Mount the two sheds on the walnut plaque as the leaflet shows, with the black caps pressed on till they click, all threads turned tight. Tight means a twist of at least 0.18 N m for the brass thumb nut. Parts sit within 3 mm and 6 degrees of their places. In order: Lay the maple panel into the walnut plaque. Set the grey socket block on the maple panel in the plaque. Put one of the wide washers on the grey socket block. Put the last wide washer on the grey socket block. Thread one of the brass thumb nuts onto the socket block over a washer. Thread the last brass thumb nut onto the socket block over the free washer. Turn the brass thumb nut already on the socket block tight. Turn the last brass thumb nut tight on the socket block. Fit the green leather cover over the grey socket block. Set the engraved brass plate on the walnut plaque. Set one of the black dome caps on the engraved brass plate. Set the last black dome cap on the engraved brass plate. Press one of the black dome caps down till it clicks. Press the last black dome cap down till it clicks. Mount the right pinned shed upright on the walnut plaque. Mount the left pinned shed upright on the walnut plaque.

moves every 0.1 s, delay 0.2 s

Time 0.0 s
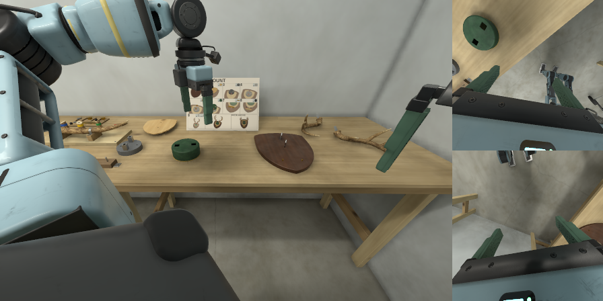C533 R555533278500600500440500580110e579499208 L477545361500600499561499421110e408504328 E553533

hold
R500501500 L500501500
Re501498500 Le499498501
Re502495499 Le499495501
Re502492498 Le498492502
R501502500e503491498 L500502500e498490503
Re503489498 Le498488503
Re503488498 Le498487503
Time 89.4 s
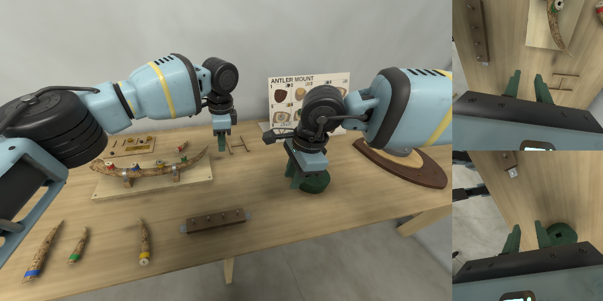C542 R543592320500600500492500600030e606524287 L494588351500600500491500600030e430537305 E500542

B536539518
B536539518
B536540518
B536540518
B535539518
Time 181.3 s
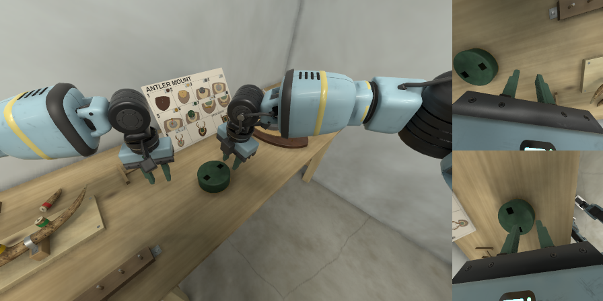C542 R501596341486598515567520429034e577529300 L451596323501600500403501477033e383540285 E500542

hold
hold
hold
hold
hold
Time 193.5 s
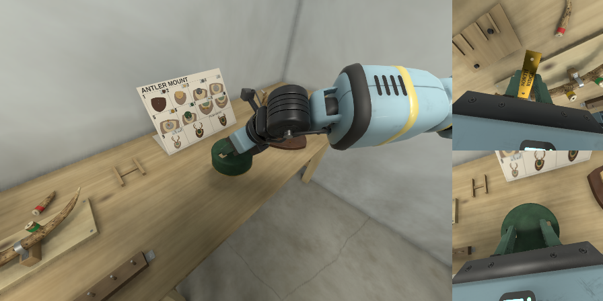C542 R501578341458577548575500566050e599526293 L328596291500600500600500501027e352548219 E500542

B534469500
B536466500
B538464500
B540463501
B541463501
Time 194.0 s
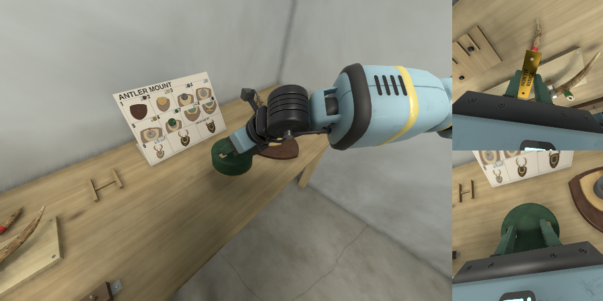C542 R501579341458577548575500566050e599526294 L328596291500600500600500501027e353548220 E500542

B541462500
B541461500
B541462500
B541463500
B539464500
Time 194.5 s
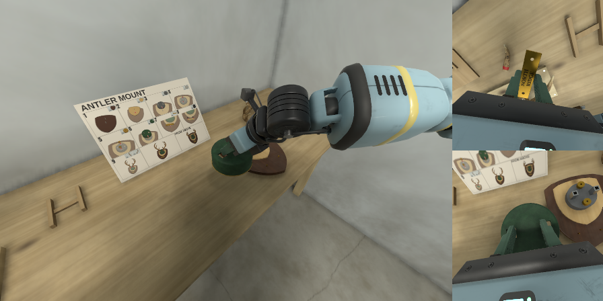C542 R501578341458577548575500566050e599526294 L328596291500600500600500501027e353548220 E500542

B537465500
B535468500
B532471500
B529473500
B526476500
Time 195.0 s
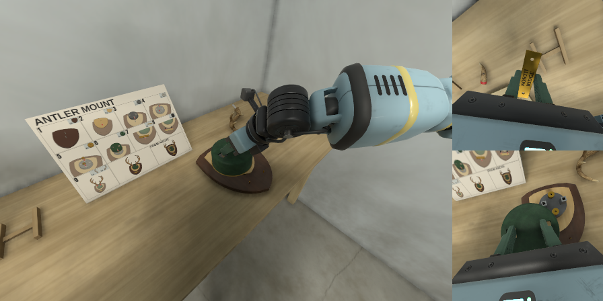C542 R501579341458577548575500566050e597526292 L327596291500600500600500501027e350548218 E500542

B522480500
B518483500
B513487500
B509491500
hold
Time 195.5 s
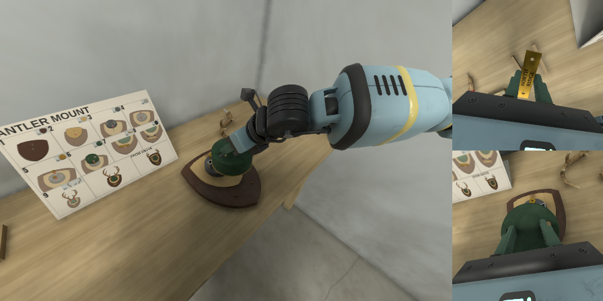C542 R501579341458577548575500566050e597526292 L327596291500600499600500501027e351548218 E500542

hold
hold
hold
hold
R501501501
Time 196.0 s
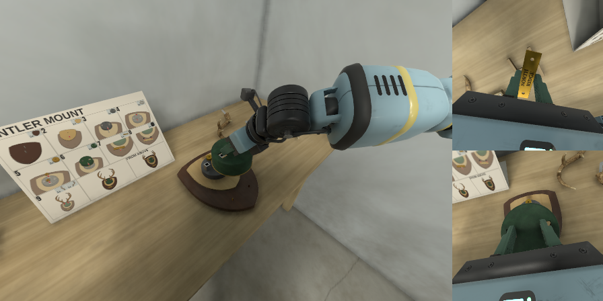C542 R501578341458577548575500566050e597526292 L328596291500600500600500501027e351548218 E500542

R501505500
R502510498
R504517498
R505521499
R504522499
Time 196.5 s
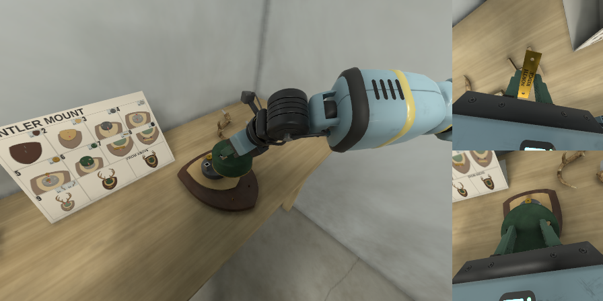C542 R502582340458577548575500566050e598528292 L327596291500600500600500501027e351548218 E500542

R503520499
R501514499
R500507499e498501501
hold
R500500500
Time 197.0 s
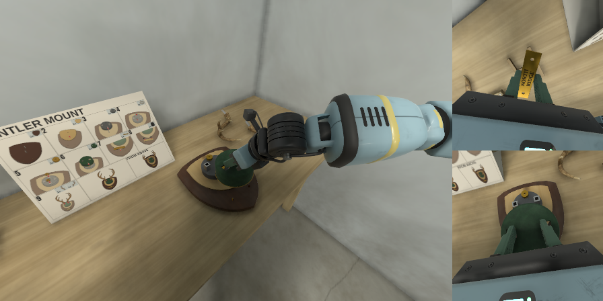C542 R503591340458577548575500566050e599533293 L327596291500600500600500501027e351548218 E500542

R501500500500501500500
hold
R500500500
hold
hold
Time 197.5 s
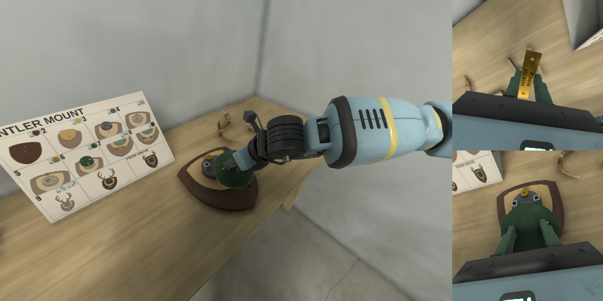C542 R503592340458577548576500565050e599533293 L327596291500600500600500501027e351548218 E500542

hold
R497500503
R493500508
R487500514
R482500520501500500500
R477501526
R475501528e471502511
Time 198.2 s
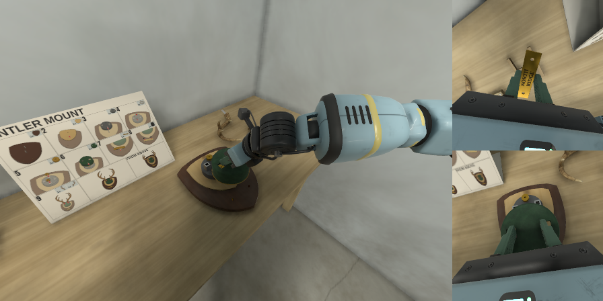C542 R497592347458577549576500566050e593534296 L327596291500600500600500501027e351548218 E500542

R477502526500499500500e471502510
R480505523e475505508
R486509516e481508506
R491510510e487508504
R497514504e494508502
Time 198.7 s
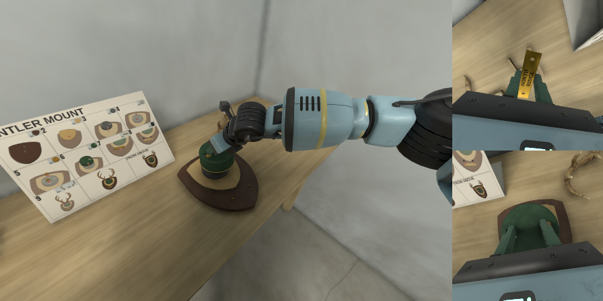C542 R487594358458577548575500566050e579536301 L328596291500600500600500501027e351548218 E500542

R500516501
R500514501
R500516500
R500513500
R500511499
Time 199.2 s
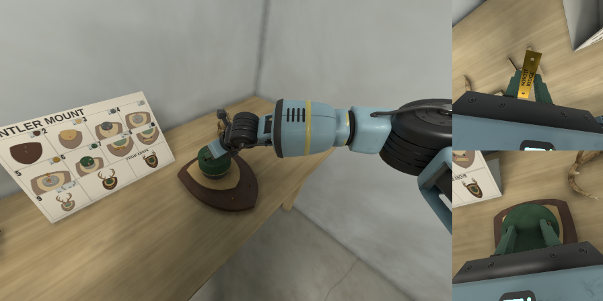C542 R486603360458577548575500566050e577542302 L327596292500600500600500501027e351548218 E500542

R500508499
R500504500
R500501500
hold
hold
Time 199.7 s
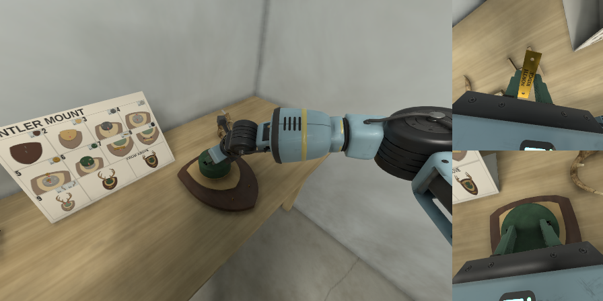C542 R486607360458577548575500566050e576544302 L327596292500600500600500501027e351548218 E500542

hold
R500500500
hold
hold
R500500499
hold
R501500499
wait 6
R500500500500500500510 L506499501
R500500500500500500508 L514499501500501500500
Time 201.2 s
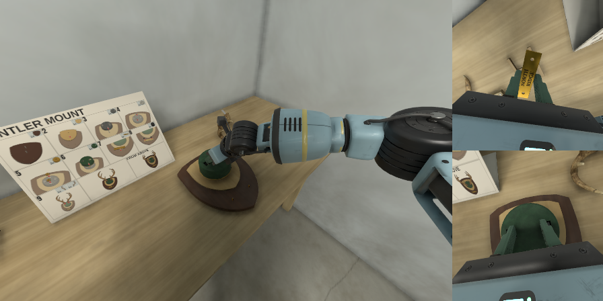C542 R486607360458577548575500566050e577544302 L327596292500600500600500501027e351548218 E500542

L526499502500503500500
R500500499 L536498504500503500500
R500499499 L545498506500504500500
R500498500 L552498506500504500500
R501493500 L555497506500505500500
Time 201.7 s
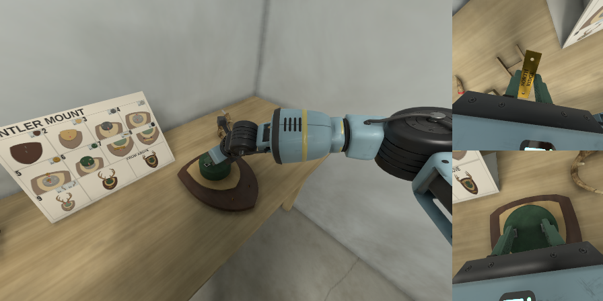C542 R486607359458577548575500566058e577544302 L343596293499600500600501497027e351548216 E500542

R503489499 L555497506500505500500
R509485496498500498500 L555498507500505499500
R518485492496500496500 L554498507500504499500
R530487487493500494500e520480493 L554499508500505500500
R541492482491500492500 L554499508500505500500
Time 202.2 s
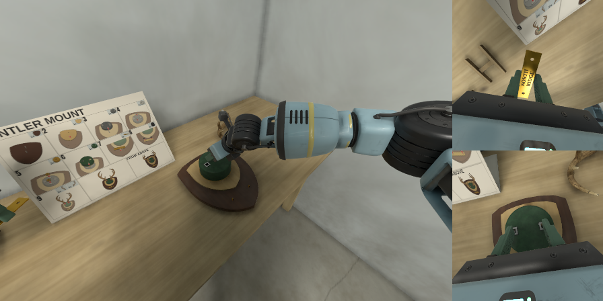C542 R490601358460579546575499566058e580539301 L372595296499600500599501488027e351547222 E500542

R550496478489500490500 L555499509500506500500
R554499476487500489500 L555500510500506500500e505495538
R555502475487500488500 L554501511500506500500e508494540
R555502474487500488500 L553501511500506500500e512495544
R556503474487500488500 L553503511500506499500e516497546
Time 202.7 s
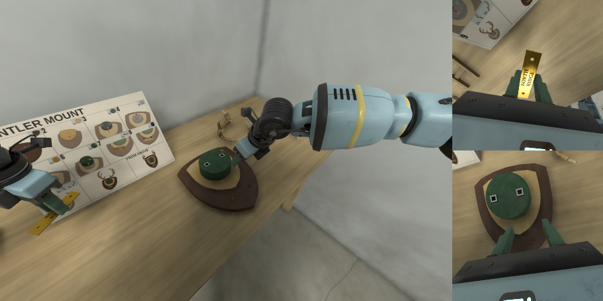C542 R516598346475592529575499566058e595532294 L401594301498600500598502478027e353545241 E500542

R556503474487500488500 L553502512500506499500e520496547
R552501476487500489500 L553501513500507500500e524495548
R548502478488501490500 L554503514500507500500
R539503482491500492500 L553505514500507500500
R528501488493500494500 L553504514500507500500
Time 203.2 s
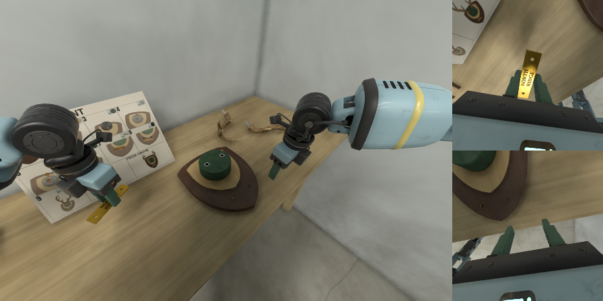C542 R544599332495600507575500566058e609529286 L430596307498600500594502466027e365543267 E500542

R515501493496500496500 L552504515500507499500
R506501497 L552505516500507499500e541498537
R502500499 L552506516500508500500
L552506517501508500500
L551508518500508499500
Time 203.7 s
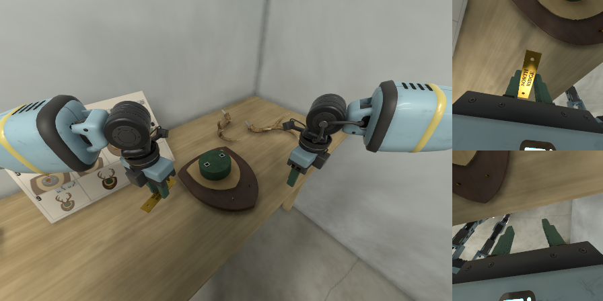C542 R552600329500600501575499566058e612529283 L458599316498600500589502454027e387543289 E500542

L550507519500508499500
L550509520500509499500e548503520
L549511522501510500500e550503517
L545513525501510500500e549506513
L541516528500511499500e547510509
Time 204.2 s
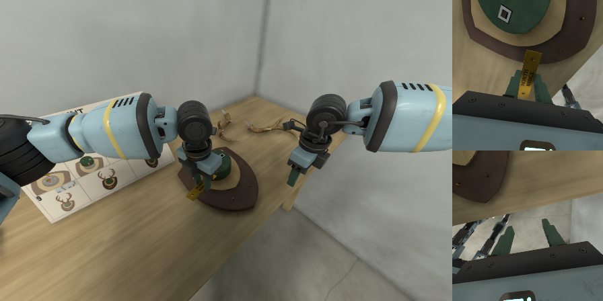C542 R552600329500600501575499566058e612529283 L485603326499600500580501440027e413546301 E500542

L534519530500511499500e542511505
L528521528501510499500
L519520523501508499500
R500500500 L512517517501506499500
L505512510
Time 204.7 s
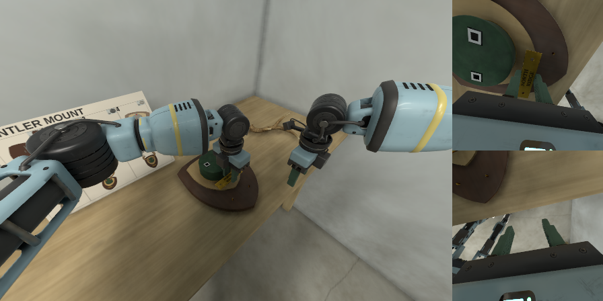C542 R552600329500600501575499566058e612529283 L503613339500600499568500427027e435552303 E500542

L501508504500501500500
hold
hold
hold
hold
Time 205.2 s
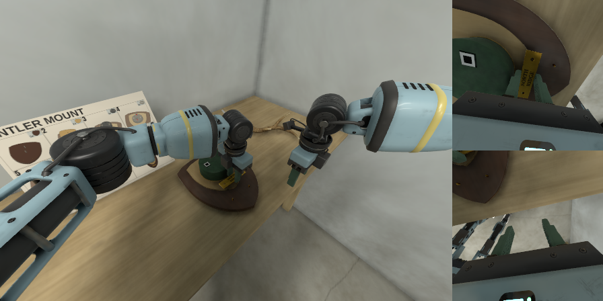C542 R552600329500600501575499566058e612529283 L505617342500600500566500425027e438554303 E500542

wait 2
L502500498
L504501495
L507502490
L508503486
L510503482
L511504481
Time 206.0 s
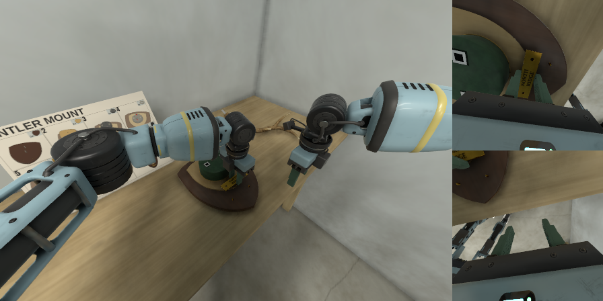C542 R552600329500600501575499566058e612529283 L507618338500600500566500425027e438555303 E500542

L510505484
L508506488500501500500
L505506493
L502506497
L500506499
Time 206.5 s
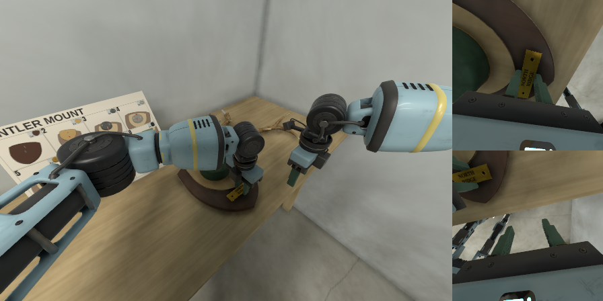C542 R552600329500600501575499566058e612529283 L512621331500600500565500424027e440557303 E500542

L500505500e501499500
L500505500
L500504500
L500503500
L500502501
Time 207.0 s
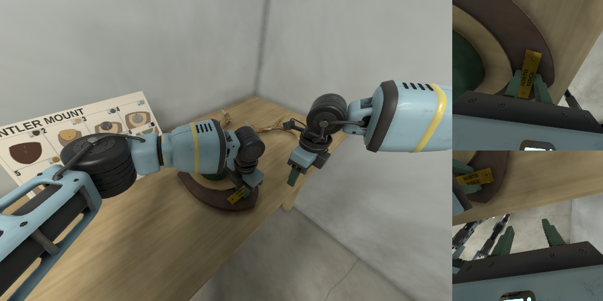C542 R552600329500600501575499566058e612529283 L512624330500600500565500424027e440557303 E500542

hold
hold
R499494500 L500502500500500500510
R499486499 L500502500500500500506
R497476496e499486497 L500501500
R496471494499500500500 L499500501
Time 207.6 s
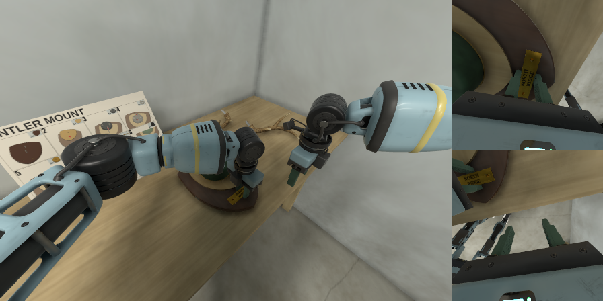C542 R551598329500600501575499566058e612528283 L512624330500600499565499424035e440557303 E500542

R496470493 L499496501
R496475494 L499490500
R497484496 L500481500
R498493497 L500475501500499500500
L499466502
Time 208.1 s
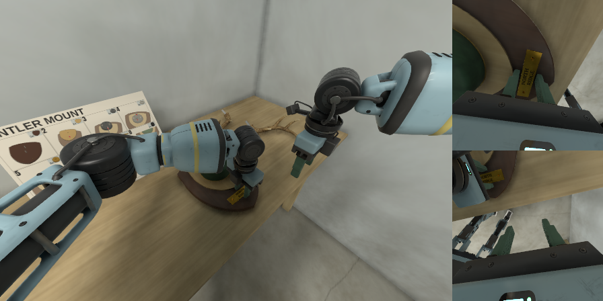C542 R550584326500600500575500566058e611522281 L511621331500600500565500424033e440555303 E500542

L498459502500498500500
L496455504500497500500e495473500
L494454506500496500500
L493458509500495500500
L493466510500494500500
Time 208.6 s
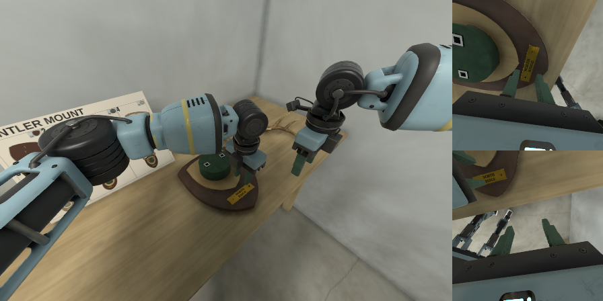C542 R549583325500600500575500566058e611522281 L510601332500600500568500427033e438544303 E500542

L494476509500495500500
L496486507500496500500
L498494504
hold
hold
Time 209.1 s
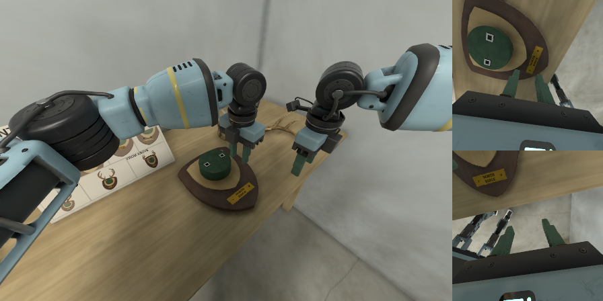C542 R549583325500600500575500566058e611522281 L507587337500600500574500433033e437538303 E500542

B499501500
B497502502
B494505506
B489509510
B484514514
B480518518
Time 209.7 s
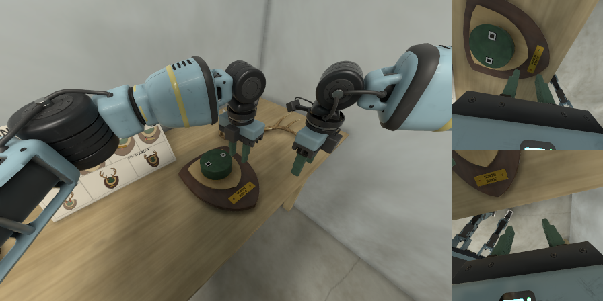C542 R549583325500600500575500566058e610522280 L507587337500600500574500433033e436538302 E500542

B476521522
B472524525
B468527528
B465529531
B461531534
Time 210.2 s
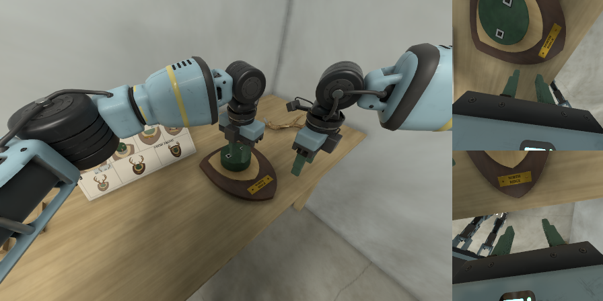C542 R549583325500600500575500566058e609522280 L507587337500600500574500433033e435538300 E500542

B459533536
B457535538
B456536539
B456536540
B455537540
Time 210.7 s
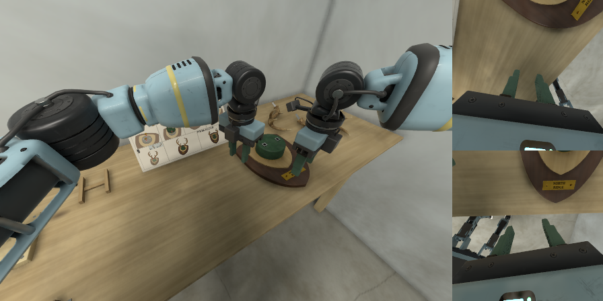C542 R549583325500600500575500566058e611522281 L507587337500600500574500433033e437538303 E500542

B454537540
B454537540
B456536539
B458535537
B460533535
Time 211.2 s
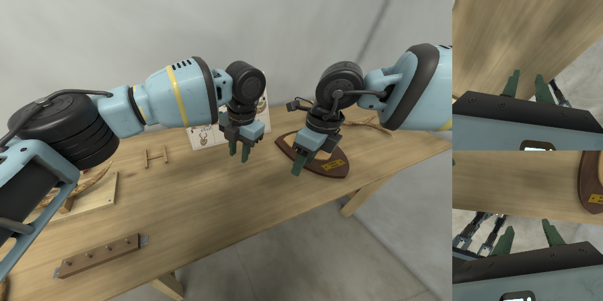C542 R549583325500600500575500566058e608522280 L507587337500600500574500433033e434538300 E500542

B463531533
B466529531
B469526528
B472523525
B476520521
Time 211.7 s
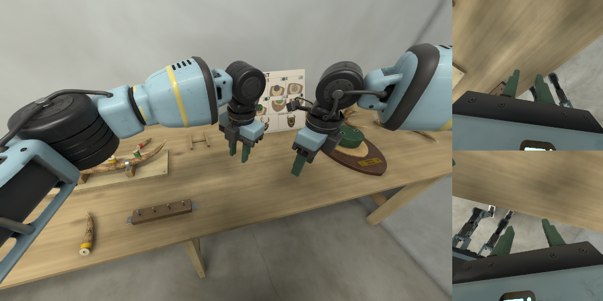C542 R549583325501600500575500566058e609522281 L507587337500600500574500433033e435538301 E500542

B480517518
B485513514
B489509510
B494505506
B499503502
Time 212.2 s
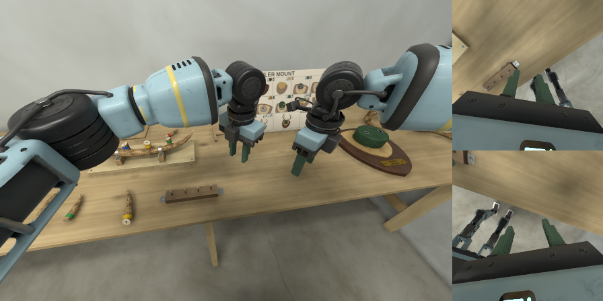C542 R549583325501600500575499566058e612522281 L507587337500600500574500433033e438538303 E500542

B504503503
B510507506
B516512510
B521518514
B526522518
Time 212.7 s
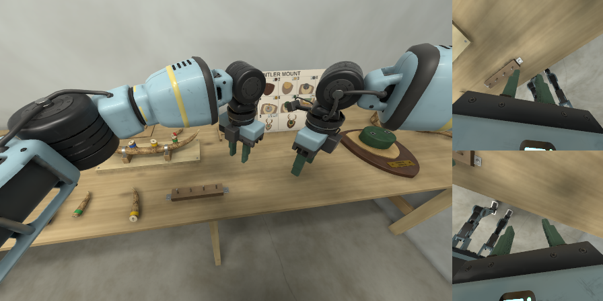C542 R549583325500600500575500566058e610522283 L507587337500600500574500433033e436538304 E500542

B531525521
B535528523
B538532525
B541535527
B544536529
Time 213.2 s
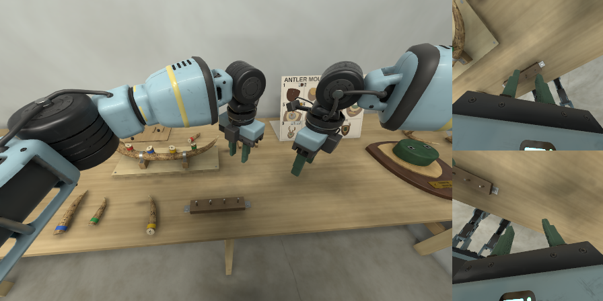C542 R549583325500600500575500566058e608522285 L507587337500600500574500433033e434538305 E500542

B546538531
B547539532
B548540532
B548540532
B547539532
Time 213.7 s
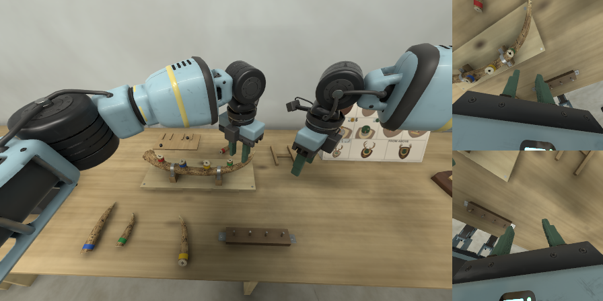C542 R549583325500600500575500566058e608522285 L507587337500600500574500433033e434538305 E500542

B545537531
B542535529
B540533526
B537530524
B533527522
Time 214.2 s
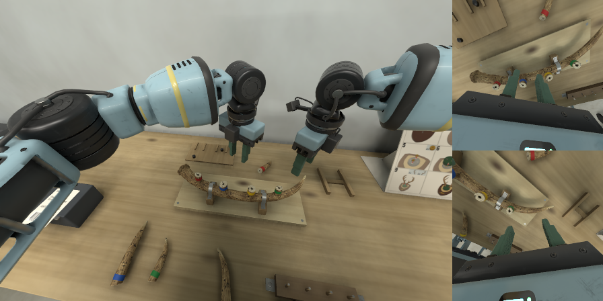C542 R549583325500600500575500566058e609522284 L507587337500600500574500433033e435538304 E500542

B528523520
B524520516
B519515512
B514511509
B508506505
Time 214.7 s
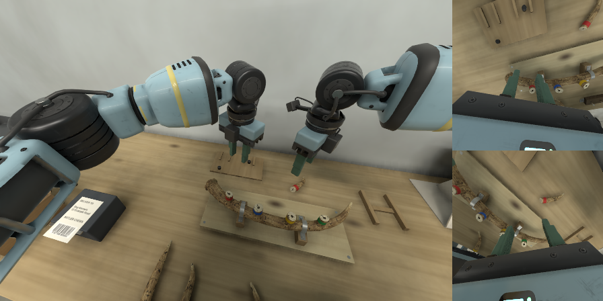C542 R549583325501600500575500566058e612522281 L507587337500600500574500433033e438538303 E500542

hold
hold
L500504502500504500491
L497510508499509500500
L493520515499515500500
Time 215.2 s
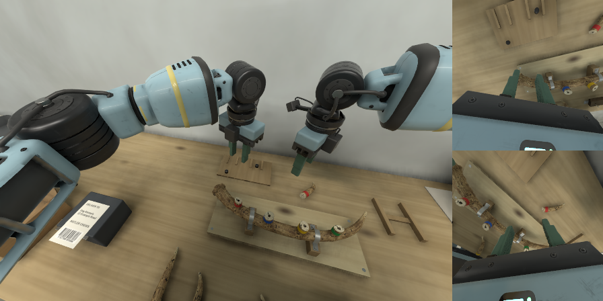C542 R549583325500600500575500566058e611522281 L507587337500600500574500432033e437539303 E500542

L491526520499521500500
L490532524500527500500
L490536527500531499500
L490535526501530500500
L490530523502526500500
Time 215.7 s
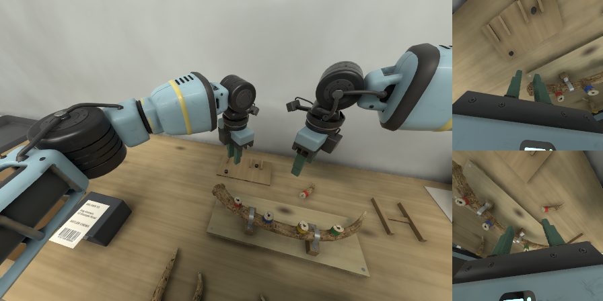C542 R549583325500600500575500566058e611522281 L503602348501600498538498408024e440548303 E500542

L493522517502519500500
L496514510501512501500
L498506505501506501500
L499502502
hold
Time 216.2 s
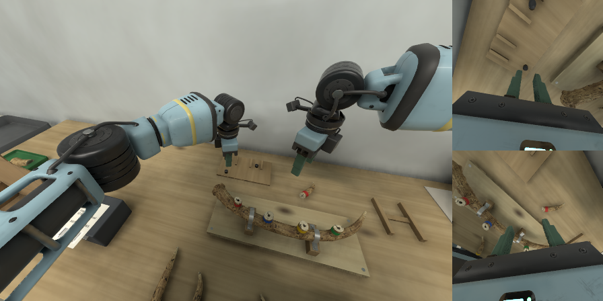C542 R549583325500600500575500566058e611522281 L499612356500600500508500400024e443553303 E500542

hold
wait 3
L500499501
hold
L500500500
hold
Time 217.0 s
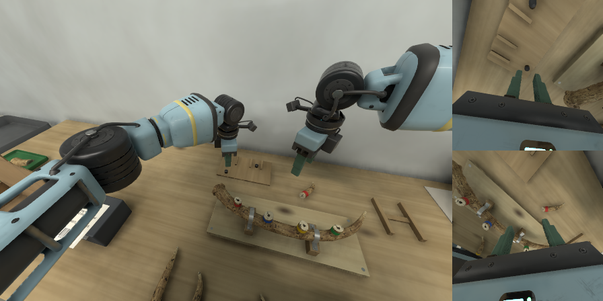C542 R549583325500600500575500566058e611522281 L499612356500600500509500400024e443553303 E500542

hold
L499504500
L499508500
L498514500e499504500
L498518500500500499500e499506500
L498521500
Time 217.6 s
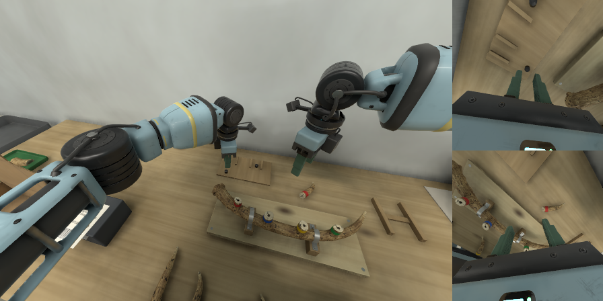C542 R549583325500600500575500566058e611522281 L499616356500600500509500400024e443554303 E500542

L498521500
L499518500
L500512500
L500508500
L500505500
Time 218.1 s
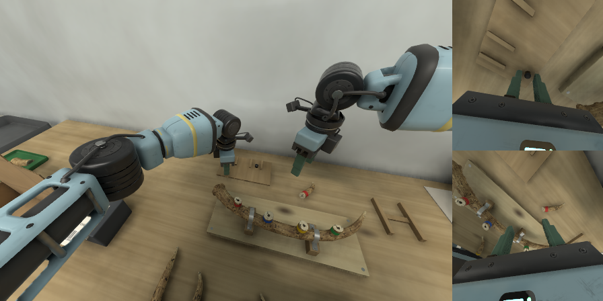C542 R549584325500600500575500566058e611522281 L498625356501600500509500400024e443559302 E500542

hold
L500501500
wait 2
R497504505500498500466 L500500500500499500476
R494509512500495500500
R490516522500491500500
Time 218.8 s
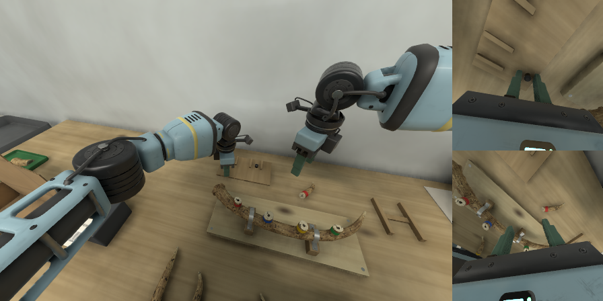C542 R549584326500600500575500567058e611522282 L498627356501600500509500400024e443560302 E500542

R485522531500487500500
R482528538500483500500 L500498500
R479531543500481500500 L500495500
R478533544500481500500 L499489500499500500500
R479533544501481500500 L497483498
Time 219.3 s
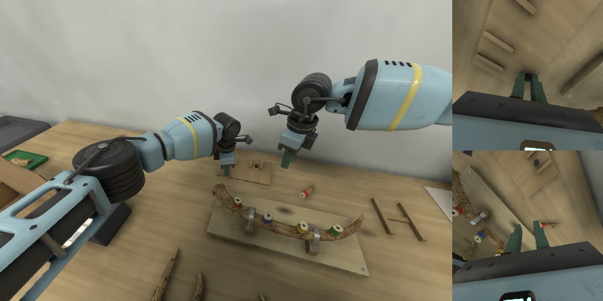C542 R542595341500600499558500582024e597530293 L498626356501600500509500400013e443560302 E500542

R481530541501483501500 L495478497
R483524535501485501500 L493478495
R487518525501489500500 L493483494
R492512517501493500500 L492489495
R497506509
